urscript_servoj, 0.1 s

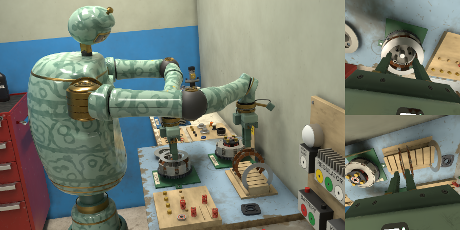R joints 91 18 -89 63 120 -106 79, 589 -128 987, 0 0 -100, 0 -100 0, 16. L joints 94 5 -104 108 111 -93 132, 332 -41 939, 0 0 -100, 0 -100 0, 57. Torso joints 354. Base. Camera 186 -1340 1519, 11 94 -31, 99 -14 -7
servoj([1.5968, 0.3146, -1.5506, 1.0974, 2.0902, -1.8511, 1.3729]) # right
rq_move(217) # right
servoj([1.6333, 0.0814, -1.8078, 1.8806, 1.9330, -1.6189, 2.2987]) # left
rq_move(122) # left
set_torso([0.354])
set_base([0.000, 0.000, 0.0000])

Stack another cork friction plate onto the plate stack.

servoj([1.5923, 0.3115, -1.5514, 1.0896, 2.0856, -1.8459, 1.3748]) # right
servoj([1.6279, 0.0824, -1.8112, 1.8803, 1.9255, -1.6163, 2.2979]) # left
rq_move(117) # left
set_base([0.000, 0.000, -0.0001])
